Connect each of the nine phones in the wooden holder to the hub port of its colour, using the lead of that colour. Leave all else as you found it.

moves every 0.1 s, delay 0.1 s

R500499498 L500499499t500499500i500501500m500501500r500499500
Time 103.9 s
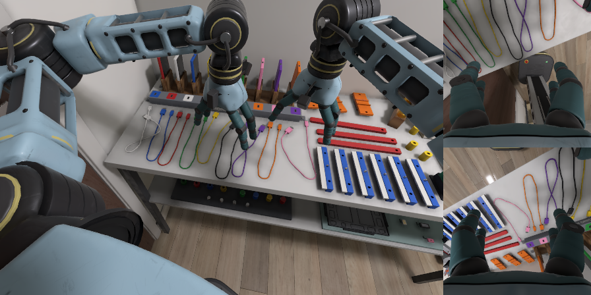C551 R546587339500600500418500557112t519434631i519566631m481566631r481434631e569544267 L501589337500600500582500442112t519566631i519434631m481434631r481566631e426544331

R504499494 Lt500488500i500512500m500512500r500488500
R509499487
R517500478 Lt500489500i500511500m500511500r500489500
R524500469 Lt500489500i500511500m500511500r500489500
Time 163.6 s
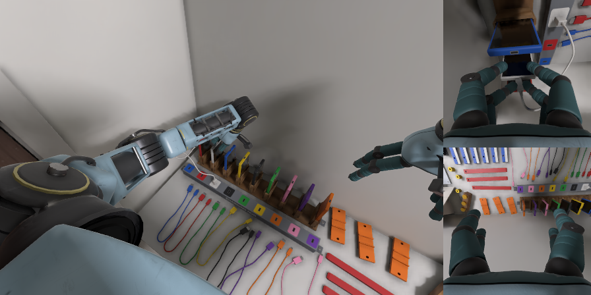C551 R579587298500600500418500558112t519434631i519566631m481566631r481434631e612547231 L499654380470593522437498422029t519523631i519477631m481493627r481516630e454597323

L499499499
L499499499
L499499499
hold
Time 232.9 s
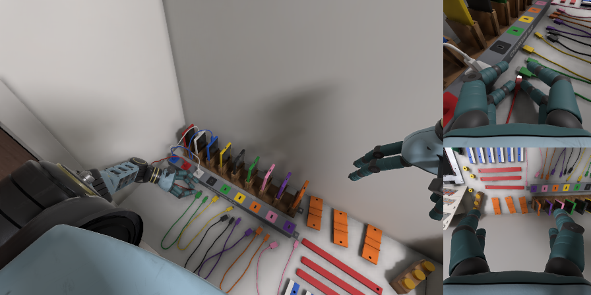C551 R579587298500600500418500557112t519434631i519566631m481566631r481434631e612547231 L471687351588548492489503401028t519523631i519478632m481490630r481514632e425605303

Lr499489496
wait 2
L498491497500500503500
L497479494499501506500
L495463493498503510500
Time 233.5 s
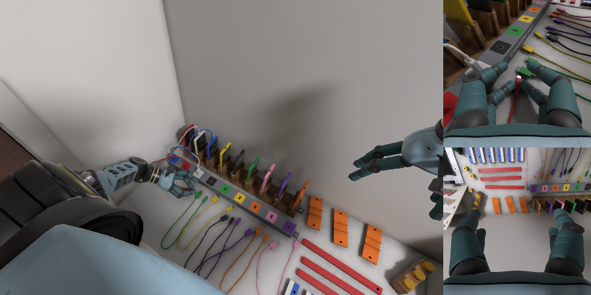C551 R579587298500600500418500557112t519434631i519566631m481566631r481434631e612547230 L470684350586551491489502401028t519523631i519478632m481491630r481512631e418603300

L494451493498507513500r500490496e451450505
L494442497498514517500
L495440500498519520500
L496457502498515516500
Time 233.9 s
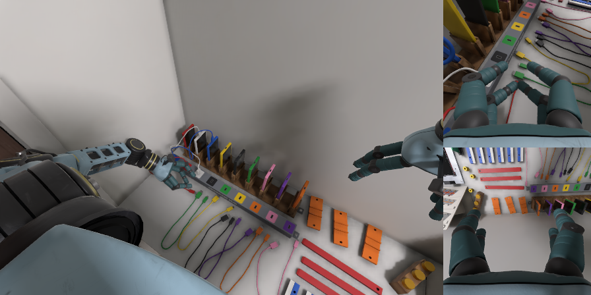C551 R579587298500600500418500558112t519434631i519566631m481566631r481434631e613547231 L468666349572566479475497403028t519523631i519478632m481495628r481508630e404583305

L497477501
hold
L499497498500501500500
hold
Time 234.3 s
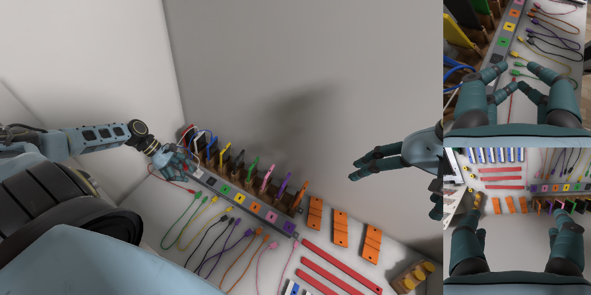C551 R579587298500600500418500557112t519434631i519566631m481566631r481434631e612547230 L467661349565571474469493405028t519523631i519478632m481495628r481508630e403577308

L500499499
hold
hold
hold
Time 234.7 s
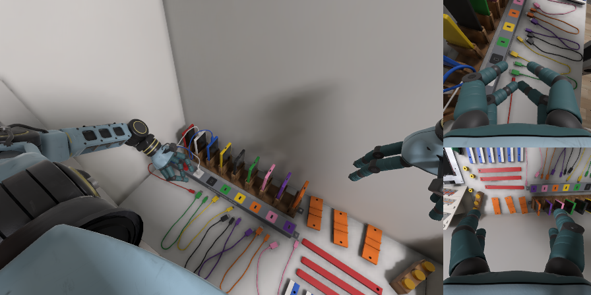C551 R579587298500600500418500557112t519434631i519566631m481566631r481434631e612547230 L467661350565571473469493405028t519523631i519478632m481495628r481508630e403578308

L500499498
hold
hold
hold
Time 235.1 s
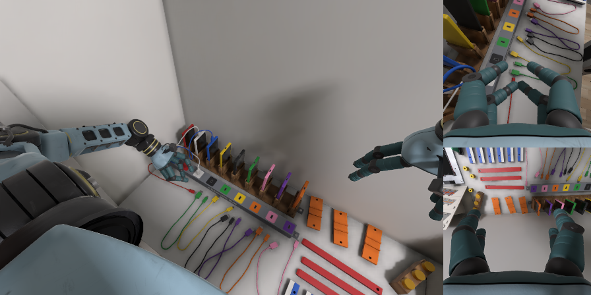C551 R579587298500600500418500557112t519434631i519566631m481566631r481434631e612547230 L467661349565571473469493405028t519523631i519478632m481495628r481508630e403578308

hold
hold
hold
hold
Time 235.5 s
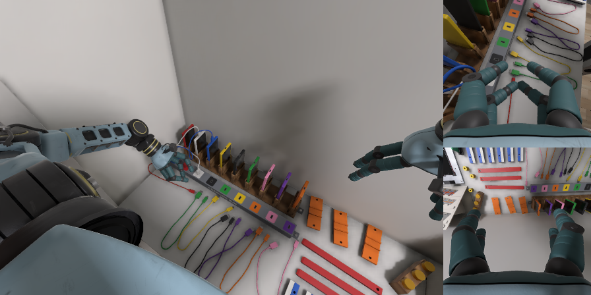C551 R579587298500600500418500557112t519434631i519566631m481566631r481434631e612547230 L467661349565571473469493405028t519523631i519478632m481495628r481508630e403578308

hold
hold
hold
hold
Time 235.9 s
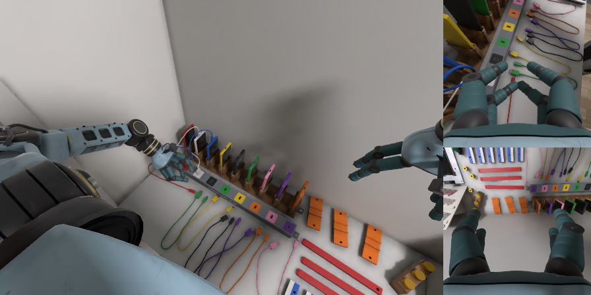C551 R579587298500600500418500557112t519434631i519566631m481566631r481434631e612547230 L467661349565571473469493405028t519523631i519478632m481495628r481508630e403578308

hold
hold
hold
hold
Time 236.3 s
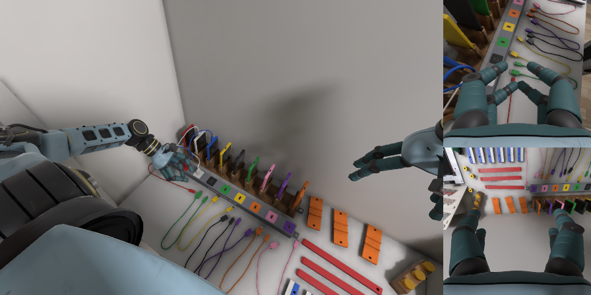C551 R579587298500600500418500557112t519434631i519566631m481566631r481434631e612547230 L467661349565571473469493405028t519523631i519478632m481495628r481508630e403578308

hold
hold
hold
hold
